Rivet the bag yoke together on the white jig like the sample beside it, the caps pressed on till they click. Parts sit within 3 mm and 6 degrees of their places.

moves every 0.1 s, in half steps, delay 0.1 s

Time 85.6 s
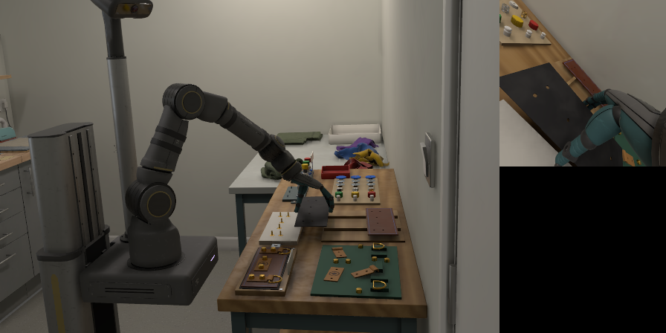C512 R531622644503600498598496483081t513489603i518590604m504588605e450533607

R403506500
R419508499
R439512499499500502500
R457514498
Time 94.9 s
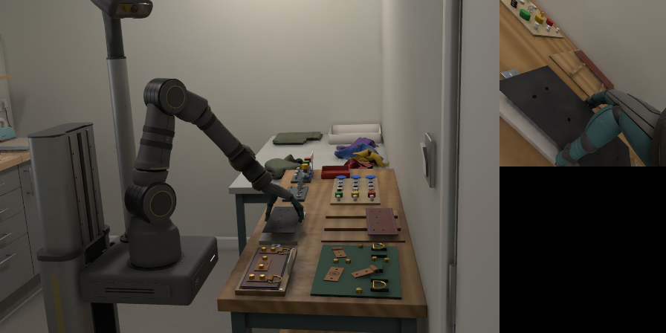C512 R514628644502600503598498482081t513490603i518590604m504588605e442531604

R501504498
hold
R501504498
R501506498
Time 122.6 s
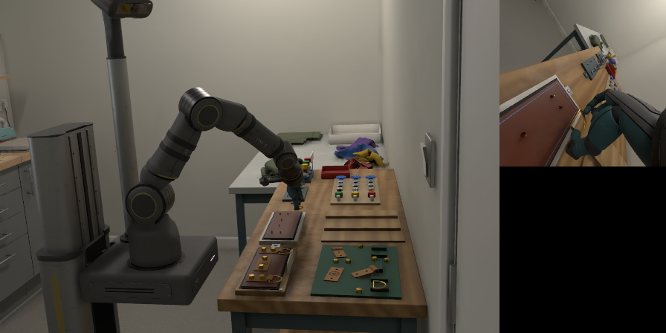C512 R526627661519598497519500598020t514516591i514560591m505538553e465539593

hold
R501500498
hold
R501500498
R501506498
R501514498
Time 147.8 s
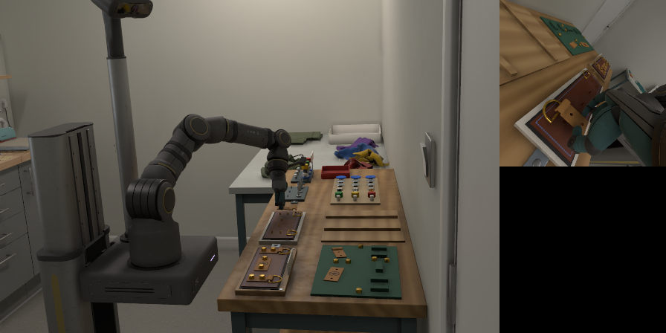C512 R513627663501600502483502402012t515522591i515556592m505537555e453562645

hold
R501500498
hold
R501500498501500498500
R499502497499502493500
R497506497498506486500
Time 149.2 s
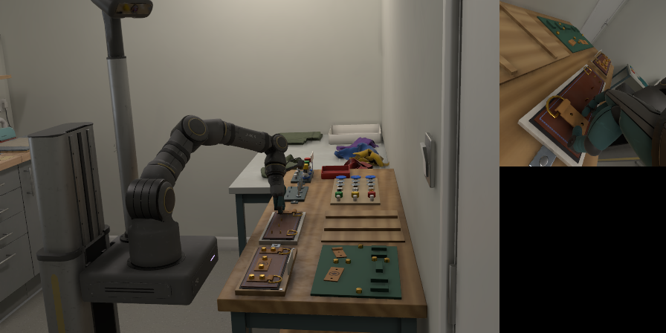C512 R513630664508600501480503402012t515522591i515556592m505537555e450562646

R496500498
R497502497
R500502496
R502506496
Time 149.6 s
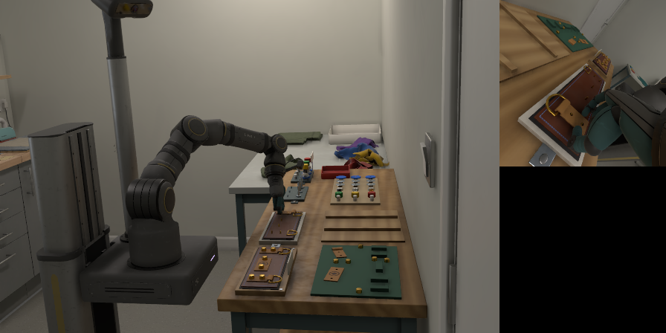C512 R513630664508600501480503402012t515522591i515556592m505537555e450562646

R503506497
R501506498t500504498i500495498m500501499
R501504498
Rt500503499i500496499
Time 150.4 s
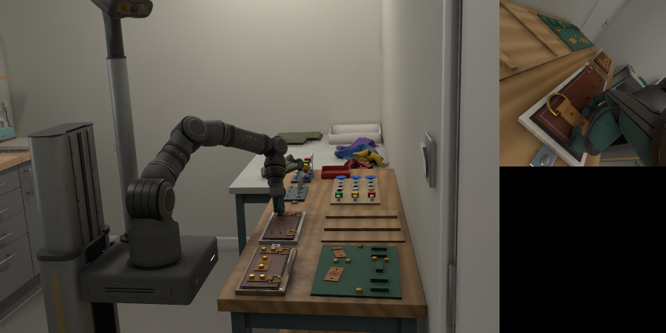C512 R513631664508600501480503402012t515521591i515556592m505537555e450562646

Rt500497500i500504500m500500502
Rt499498500i499503500m500500504
Rm500500505
Rm500500504
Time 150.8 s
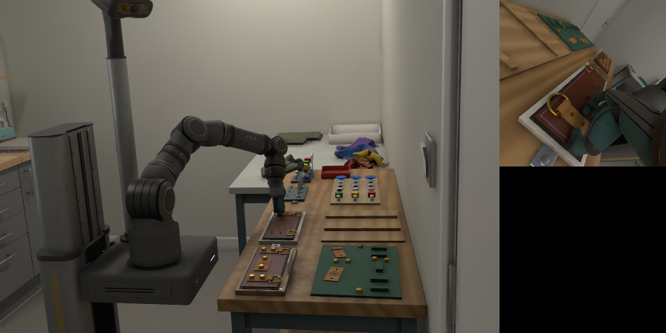C512 R513631664508600501480503402018t514518591i514560592m505537558e450562646

hold
hold
R504478491m500500501
R507458479m500500501
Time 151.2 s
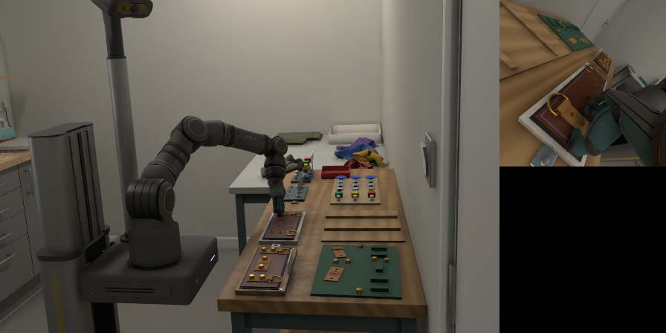C512 R513631664508600501480503402018t514518591i514560592m505537561e450562646

R516446459500496500500m500500501
R522450442500488500500m500500501
R525464441497476501500
R520478450497464501500
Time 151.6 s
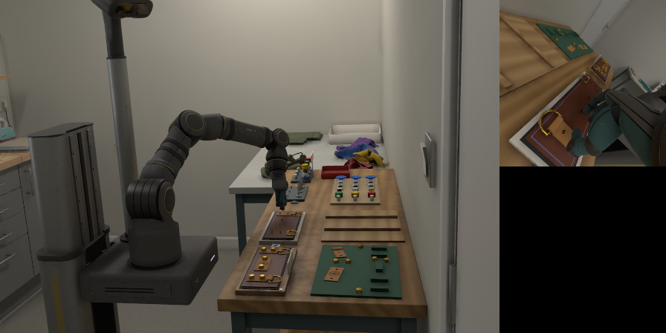C512 R516623656507600502485503401018t514518591i514560592m505536562e449556642

R517488457497456501500
R517494457497452501500
R519496449497450501500
R523498440497450501500
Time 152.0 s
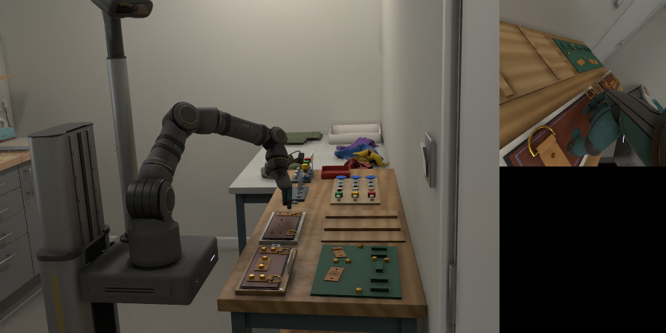C512 R519622650506600502510501400018t514518591i514560592m505537562e445550638

R526498433497450501500
R529498427497452501500
R529498425499452502500
R529500425499450502500
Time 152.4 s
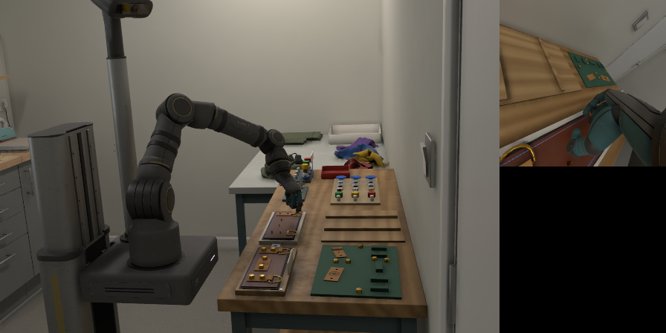C512 R523622640505600502533500406018t514518591i514560592m505537562e443545634

R529500425498450499500
R529500425498450499500
R529500425498452499500
R529500425497452501500
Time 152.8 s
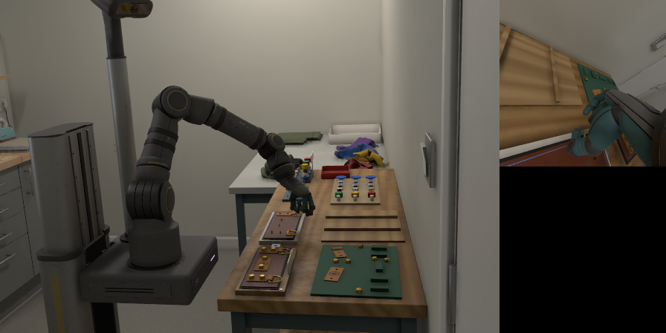C512 R528622628504600503560500420018t514518591i514560592m505537562e442538624

R530500424497452501500
R529500425497450501500
R529500425497450501500
R529500425499450502500
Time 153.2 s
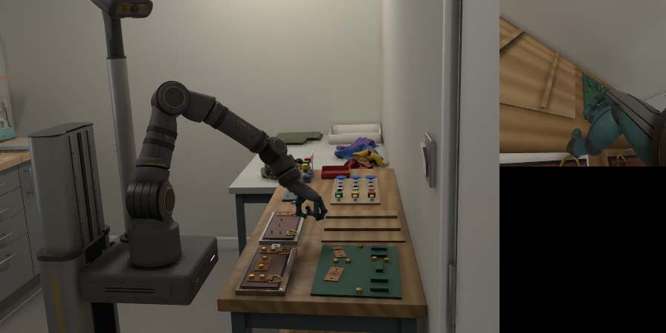C512 R532622616502600502579499439018t514518591i514560592m505537562e443534616

R529500425499450502500
R529498425500452500500
R529500427498452499500
R527498431498452499500
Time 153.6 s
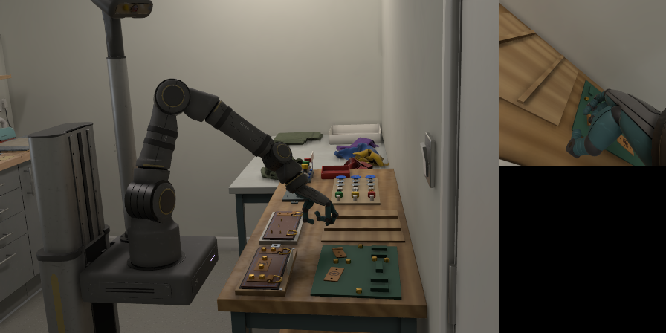C512 R537622605501600502593500463018t514518591i514560592m505537562e446532607

R524500438498450499500
R520500446497450501500
R518500455496450498500
R517502457496452498500
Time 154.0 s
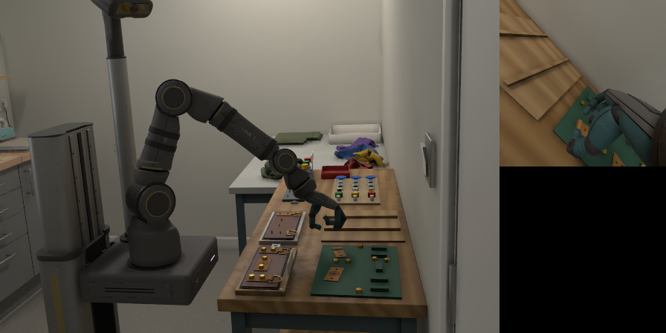C512 R540623596500600501599500489018t514518591i514560592m505537562e449531597

R521510448498462499500
R524522436498474499500
R522532442
R516538459500494500500
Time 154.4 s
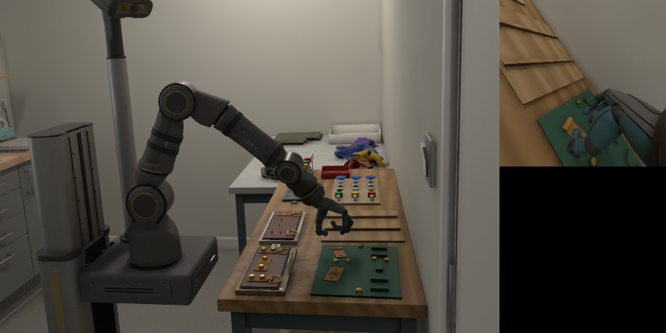C512 R544625588500600500600500506018t514518591i514560592m505537562e454533588

R508530477
hold
hold
hold
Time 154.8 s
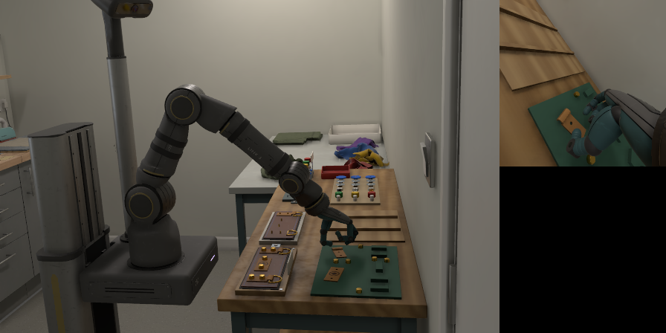C512 R545629585500600500600500507018t514518591i514560592m505537562e457534585

hold
R501510498
R501520498
R502526496500502500500
R502526496
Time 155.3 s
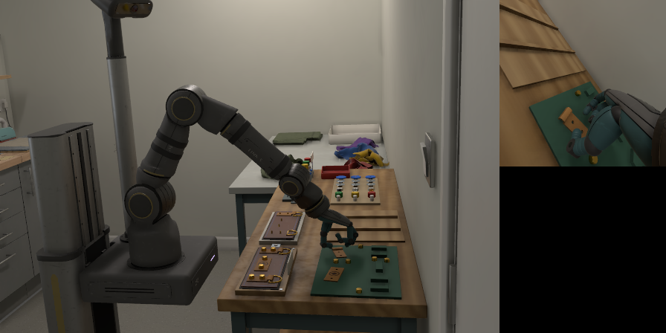C512 R545631585500600500600500507018t514518591i514560592m505537562e458535584

R501522498
R501518498
hold
hold
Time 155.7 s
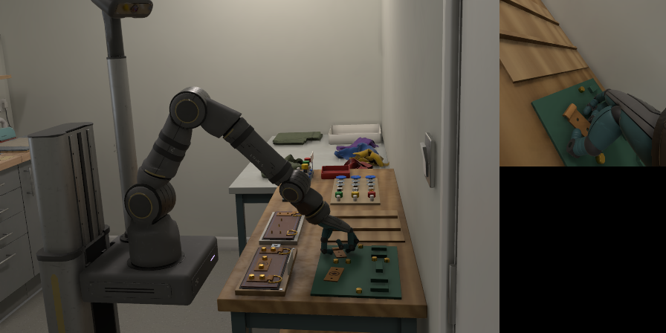C512 R545634585500600500600500506018t514518591i514560591m505537562e460536583

hold
Rt500503499i500497500
Rt501505499i501495500
Rt501505500
Ri501495500
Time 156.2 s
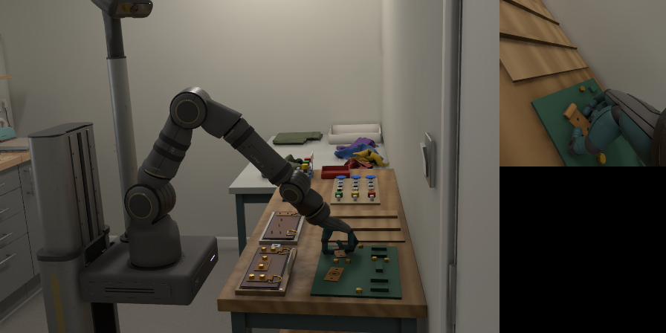C512 R545635585500600500600500506012t514521590i515556591m505537562e460536583

Rt500498500i500499500
Rt500501499i500497499m500500499
Rt500502499m500500497
Rt500504499i500497499
Ri501496499m500500497
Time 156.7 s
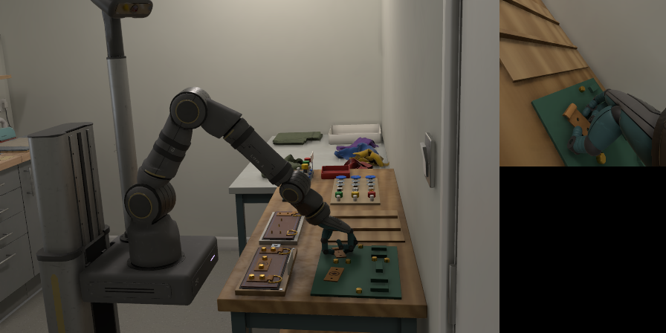C512 R545635585500600500600500506012t514521590i514556591m505537560e460536583

Rm500500497
hold
Rm500500497
hold
R500500500
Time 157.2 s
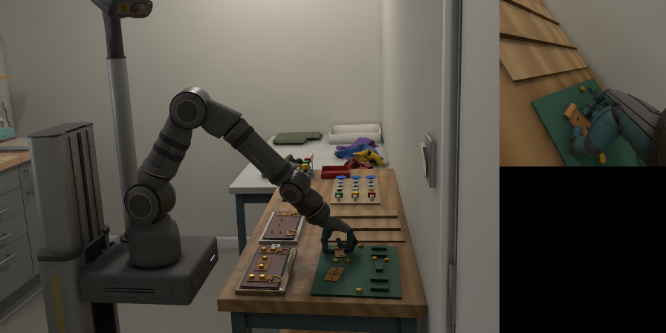C512 R545634585500600500600500506012t514522590i515556591m505537556e460536583

R500498500m500501498
R497486501
R497468501
R490450508500502500500
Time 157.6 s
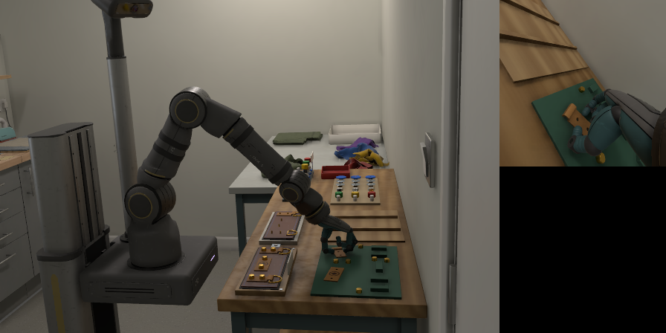C512 R545633585500600500600500506012t514522591i515556592m505538554e459536584

R480438520502506501500
R475442526503516503500
R475456526504528506500
R479474521503538508500
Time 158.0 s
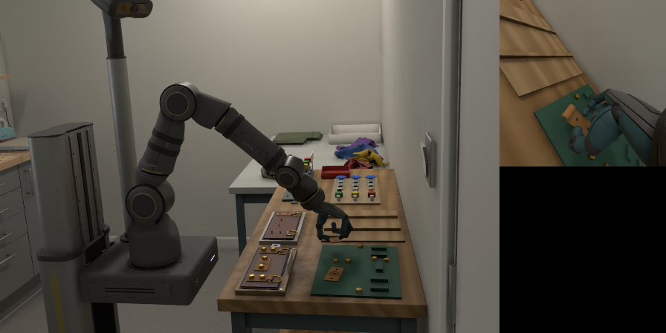C512 R541624589499600501600501499012t514522591i515556592m505538554e452532591

R481486518503544508500
R480490520503548508500
R479492523505548509500
R475494526505550509500
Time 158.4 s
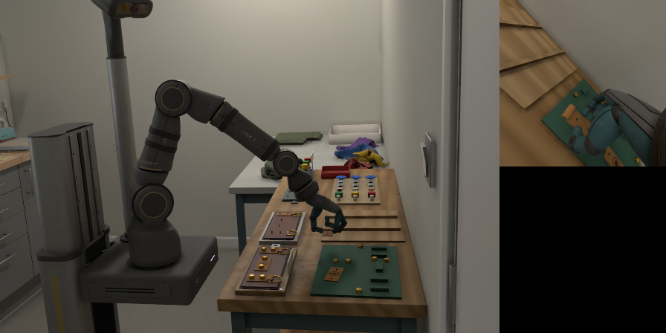C512 R538622592495600504597506475012t514522591i515556592m505538554e449531597

R472496527505550509500
R471498531502550510500
R469500530502548510500
R469500530503548508500
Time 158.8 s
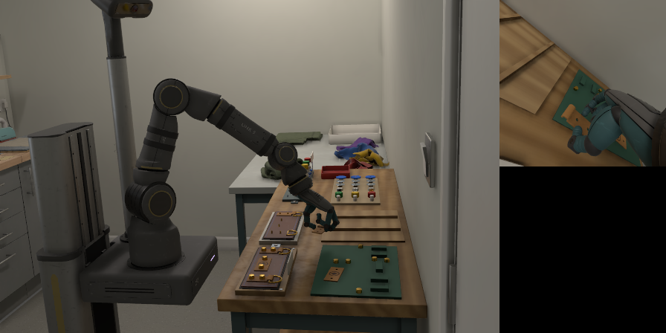C512 R533622597491599507586512451012t514522591i515556592m505538554e447531601

R469500530503548508500
R468500532503548508500
R468500532501548507500
R467500533500548504500
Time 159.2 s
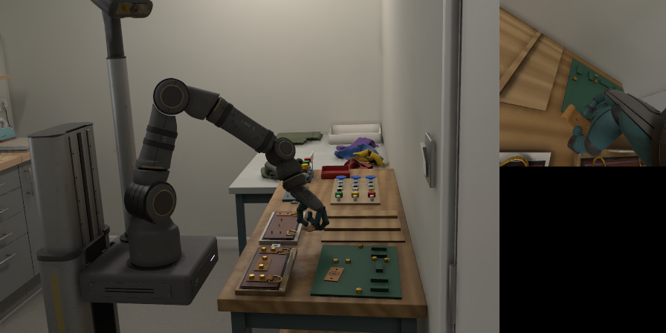C512 R528622602489599511570516430012t514522591i515556592m505538554e446531604

R465498533497548501500
R465498533494548499500
R465498533492548499500e496508533
R468500532492548499500
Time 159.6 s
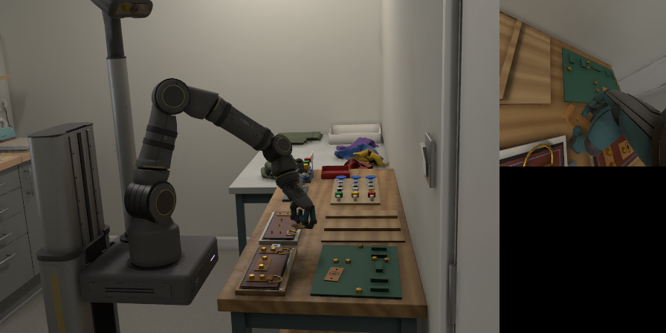C512 R523622607493599511549514414012t514522591i515556592m505538554e445532607

R468500532492548499500
R469500530492548499500
R470502528492548499500
R473502525490548498500
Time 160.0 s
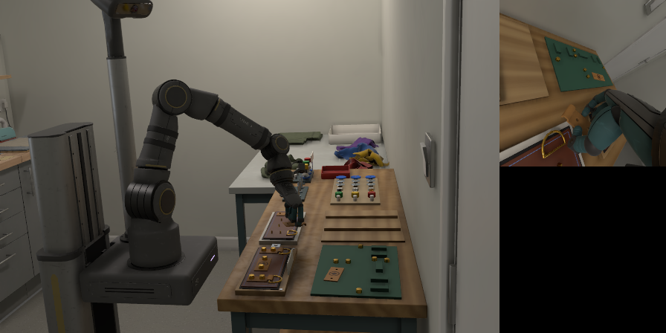C512 R518622612496600508525509404012t514522591i515556592m505538554e445533612

R476504524490548498500
R479504521490548498500
R480504520492548499500
R477508522492544499500
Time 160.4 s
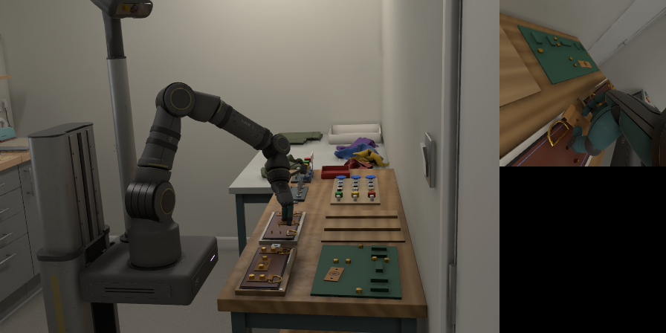C512 R514623616500600503499503400012t514522591i515556592m505538554e447536618

R472512527494536499500
R470520528496526500500
R473530525
R482530516
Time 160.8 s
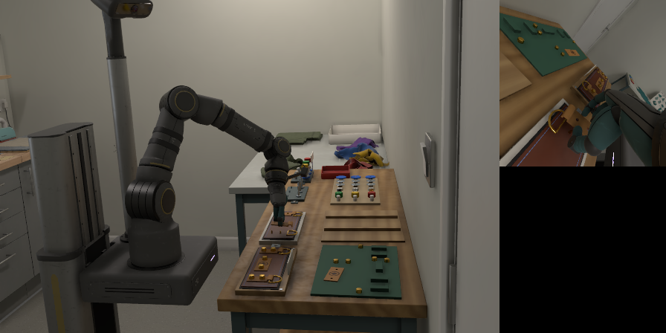C512 R510625620500600500482500402012t514522591i515556592m505538554e448539623

hold
hold
hold
hold
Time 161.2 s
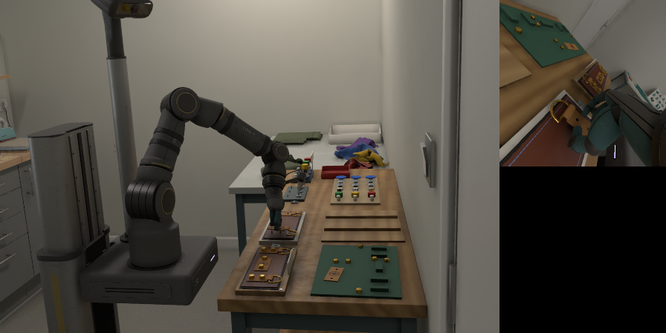C512 R508628621500600500481500402012t514522591i515556592m505538554e448540624

R499504497499500493500
R499506497498502486500
R497508497496502485500
R500506496
hold
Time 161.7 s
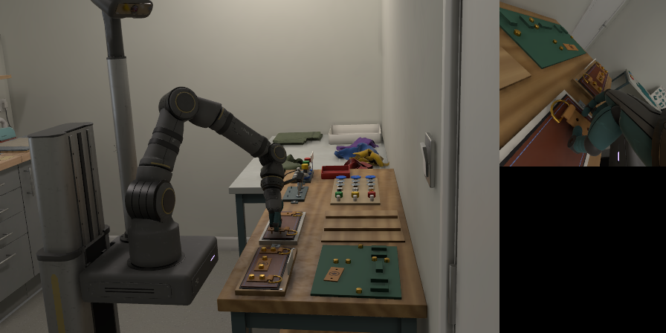C512 R508629621506600499480500402012t514522591i515556592m505538554e447539624

R503502497501500498500
R503502499
R502502501
R499502502
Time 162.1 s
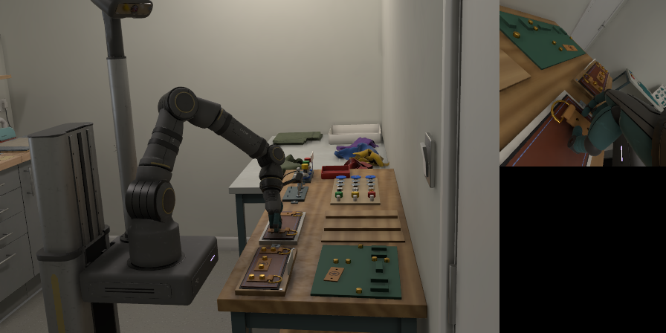C512 R509629621508600498480500402012t514522591i515556592m505538554e447539624

R497502501
hold
R497502497
R500502496
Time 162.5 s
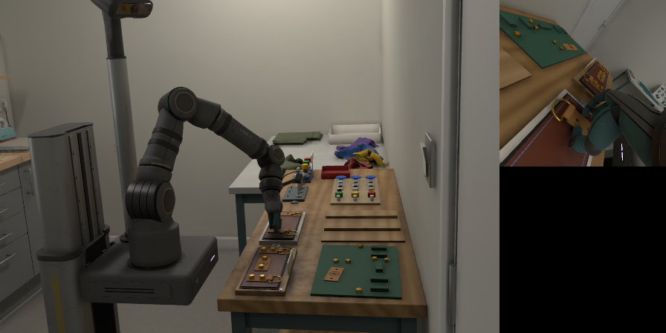C512 R508630622508600499480500402012t514522591i515556592m505538554e447539624

R502506496
R502506496
R501508498
R501504498
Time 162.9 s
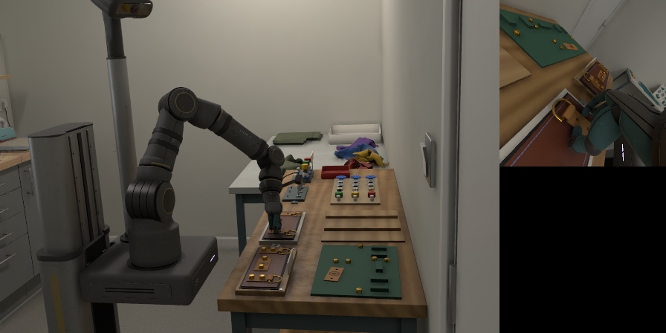C512 R508631621508600498480500402012t514522591i515556592m505538554e447540625

Rt500502499i500497499
Rt500501500i500499500
Rt500499500i500501500
Rt500498500i500502500
Rt500497500i500503500
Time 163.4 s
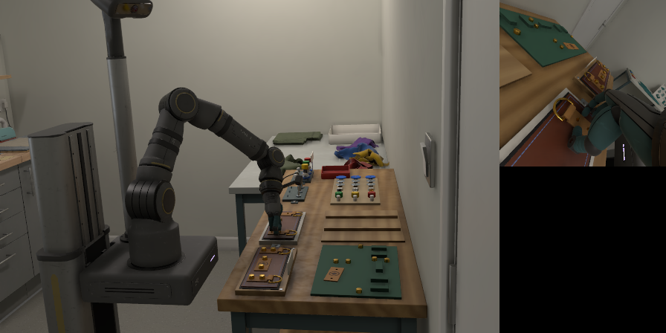C512 R508631621508600499480500402014t514521591i515557592m505538554e447540625

Rt499497500i499504500m500499502
Rm500500505
Rt500499500m500499506
Rm500500505
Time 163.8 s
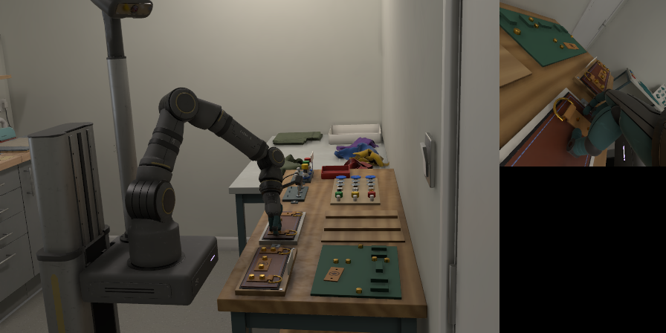C512 R508631621508600499480500402018t514518591i514560592m505537558e447540625

Rm500500504
hold
hold
R502476496
R504452491
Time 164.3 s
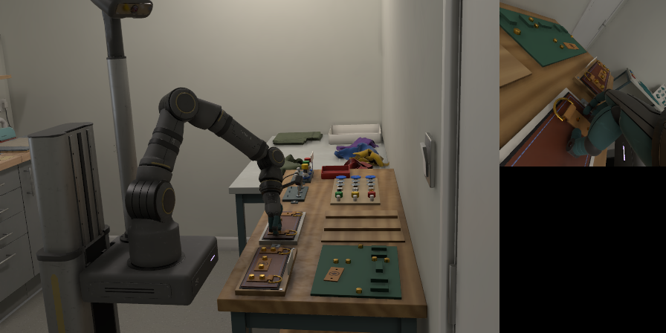C512 R508631621508600499480500402018t514518591i514560592m505537562e447540625

R511422476
R516410459500498500500t500498500i500503500
R521420448499488502500t499497500
R521442444497476501500
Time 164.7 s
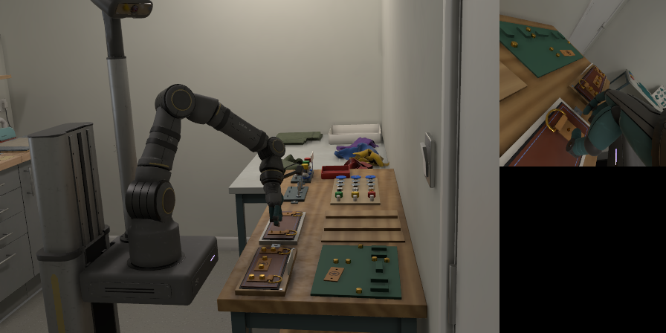C512 R510620618508600499481500402020t514517591i514562592m505537562e444535618

R519466447497464501500
R520480450497456501500
R523488445499452502500
R527494435498452504500
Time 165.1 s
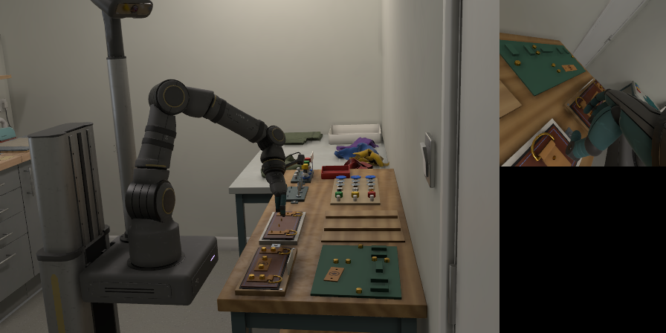C512 R513614610507600499500499400022t513515591i514563592m505537562e442532610

R529498425498452504500
R531500422498452504500
R533500418499452502500
R533500416499452502500
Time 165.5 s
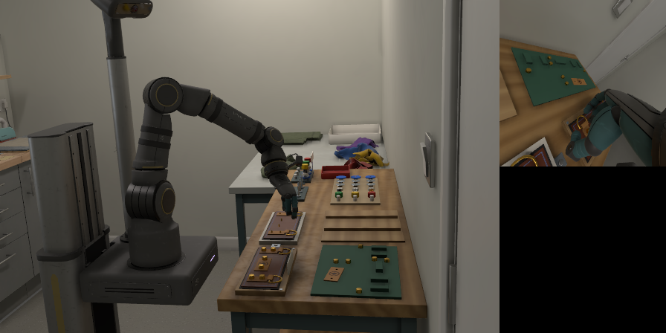C512 R518613599505600500526499403023t513515591i514563592m505537562e440529601

R534498415497452501500
R533498416497450501500
R533500416497450501500
R533500416499450502500
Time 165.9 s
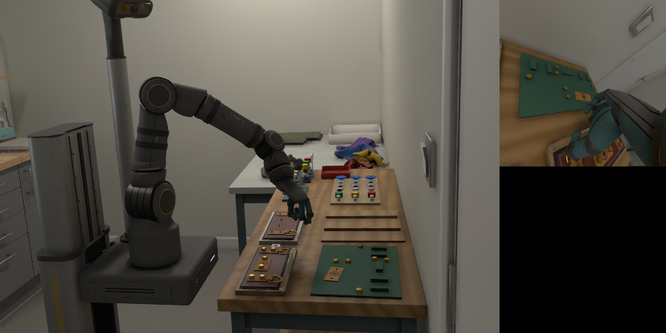C512 R523613586504600501551499414023t513515591i514563592m505537562e438529595

R535500417499452502500
R535500417499452502500
R534500421499452502500
R531502426499452502500
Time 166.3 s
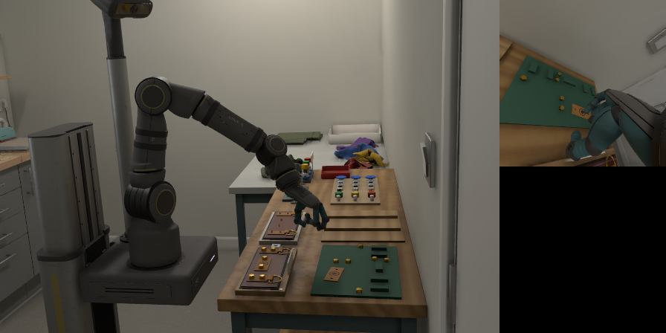C512 R528614573502600501572500430023t513515591i514563592m505537562e439529593

R527502435497452501500
R524506443496452500500
R523514445496456500500
R524526443498462499500
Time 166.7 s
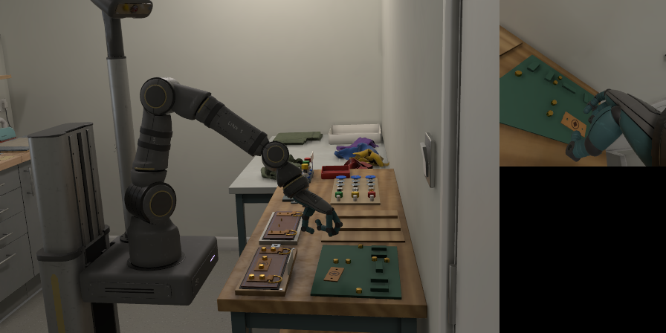C512 R533614563500600501587500451023t513515591i514563592m505537562e444530594

R524550443498474499500
R521572448
R513576462
R508566477
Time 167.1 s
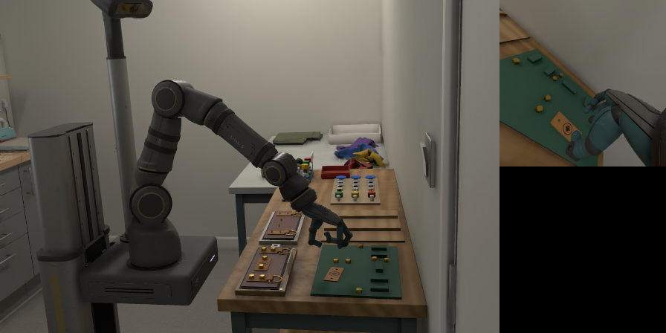C512 R536622555500600500593500464023t513515591i514563592m505537562e453533590

R502540490
R500520496
hold
hold
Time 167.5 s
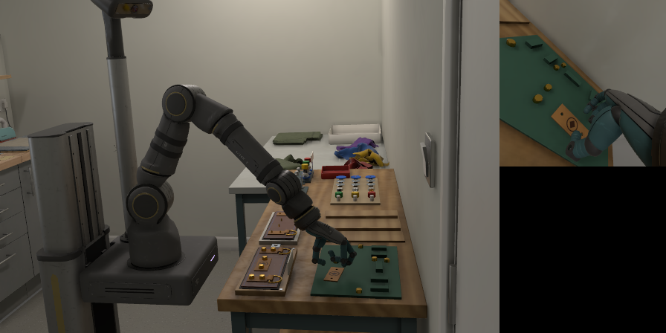C512 R537629553500600500593500464023t513515591i514563592m505537562e456534587

hold
hold
R503514499
R503526499
R503532499
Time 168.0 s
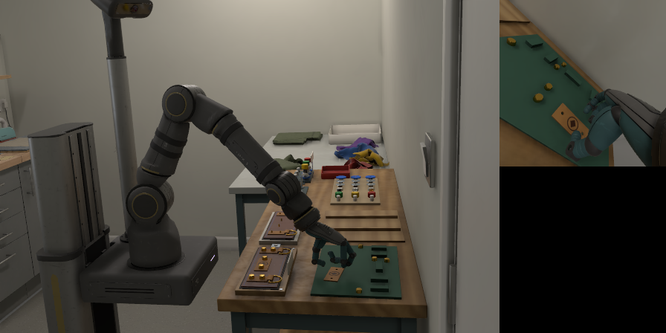C512 R537630553500600500593500464023t513515591i514563592m505537562e457534586

R501528498
R501518498
hold
hold
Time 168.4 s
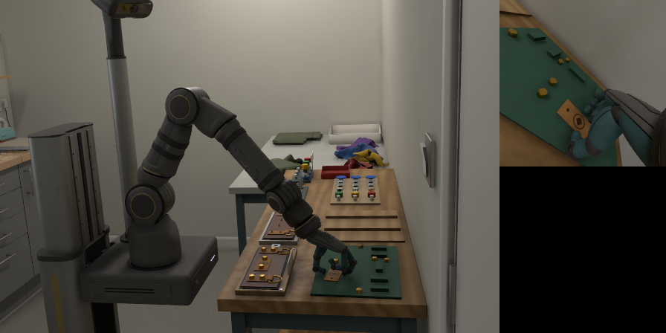C512 R537634553500600500593500464023t513515591i514563592m505537562e458535584

R500502500t501503500i500497500
Rt501505500i500495500
Rt501505500
Ri500495500
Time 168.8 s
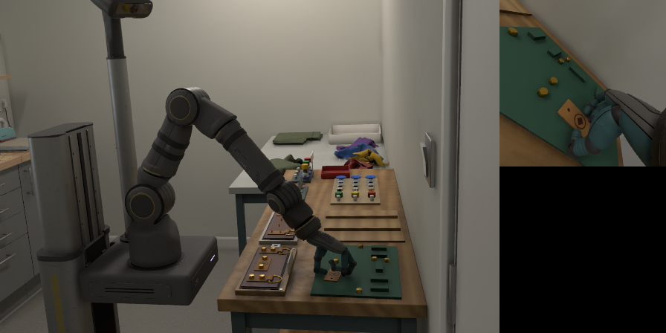C512 R537635553500600500593500464017t514518591i514560591m505537562e458535584

Rt500498500i500499500
Rt500500499i501497499m500500499
Rt500502499m500500497
Rt500504499i500496499
Rm500500497
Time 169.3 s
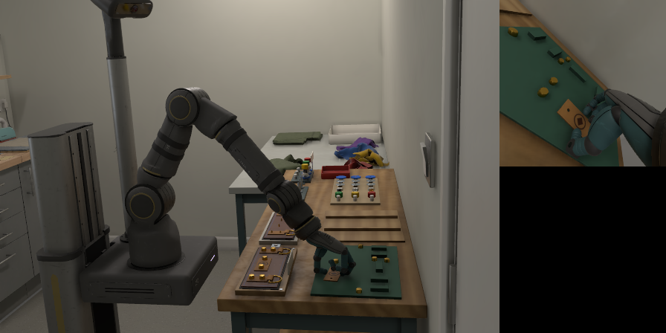C512 R537635553500600500593500464017t514518590i515558591m505537560e458535584

Ri500496499m500500497
hold
Rm500500497
hold
